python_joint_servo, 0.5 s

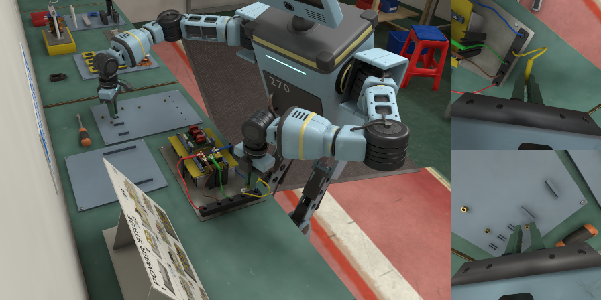R joints 108 65 -99 72 92 -76 -125, 521 -532 52, -1 0 -100, 74 67 -1, 18. L joints 120 42 -102 114 -88 79 77, 445 163 125, -1 -4 -100, -9 100 -4, 8. Torso joints 432. Base. Camera 1088 751 911, -54 -59 -61, -76 65 3
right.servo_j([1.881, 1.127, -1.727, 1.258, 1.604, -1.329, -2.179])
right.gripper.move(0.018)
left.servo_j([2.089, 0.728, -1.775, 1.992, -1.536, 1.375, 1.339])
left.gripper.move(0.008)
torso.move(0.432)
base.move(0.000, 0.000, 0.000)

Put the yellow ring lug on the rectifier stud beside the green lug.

right.servo_j([1.859, 1.085, -1.724, 1.152, 1.621, -1.311, -2.245])
left.servo_j([2.040, 0.497, -1.719, 1.957, -1.542, 1.354, 0.428])
left.gripper.move(0.000)
